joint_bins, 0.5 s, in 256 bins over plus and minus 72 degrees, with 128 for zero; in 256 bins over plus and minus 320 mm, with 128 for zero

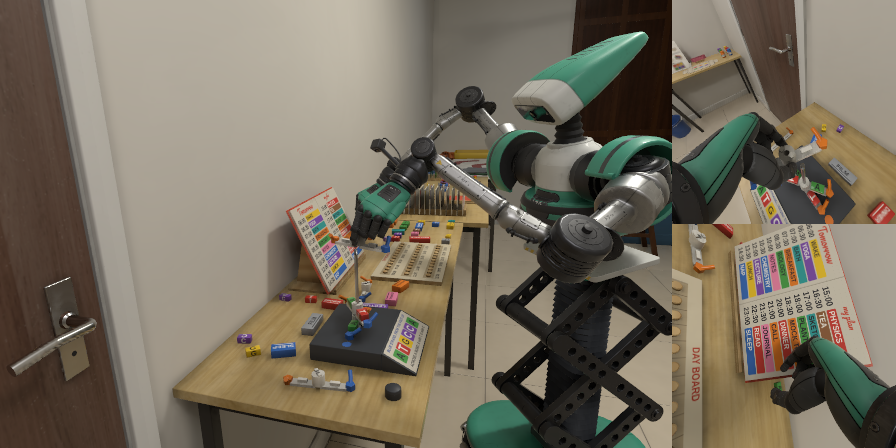R joints 8 130 -31 115 -89 9 -174, 463 -492 136, 11 -32 -94, 95 30 1, 16, tips 15 25 124, 16 69 125, 6 43 74, -10 40 66, -21 39 59. L joints 78 29 -51 97 32 -98 95, 638 112 256, 30 -32 -90, -73 -68 0, 12, tips 16 -27 124, 15 -63 125, 7 -45 63, -10 -43 56, -22 -42 51. Torso joints 213. Base. Camera 854 969 519, -18 -95 -25, -98 20 -4

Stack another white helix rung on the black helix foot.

128 128 128 128 128 128 128 44 128 128 128 128 128 128 128 128 128 128 128 128 128 128 128 128 126 127 127 128 130 127 0 128 128 128 128 128 128 128 128 128 128 128 128 128 128 128 128 128 128 128
